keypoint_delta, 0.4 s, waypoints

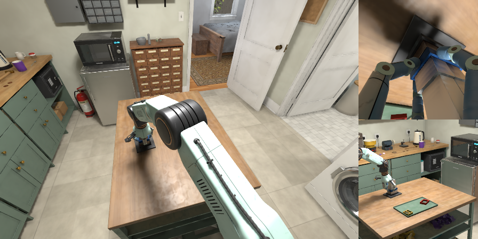R -198 656 570, -7 98 17, -36 -19 92, 40, tips 0 -5 145, 35 19 146, -35 19 146. Base. Head -15 41. Camera 718, 0 66 75, 100 0 0

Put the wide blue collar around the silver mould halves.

R499505501497496511507503485t500500499i498500499m502500499 B500500500
